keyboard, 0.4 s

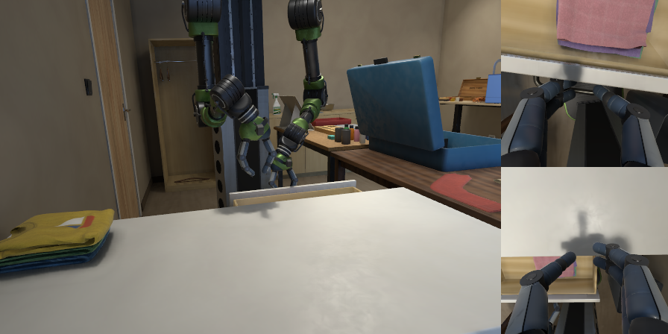R 11 227 896, 3 99 -13, -96 0 -27, 24, tips 0 -21 146, 12 20 147, -12 20 146. L 119 402 1208, 9 98 -20, -97 4 -25, 24, tips 0 22 145, 12 -19 146, -12 -20 146. Base. Camera 1149, -1 24 97, 100 4 0

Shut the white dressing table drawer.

L> d9 f1 s43 k5 index 0 -1 0
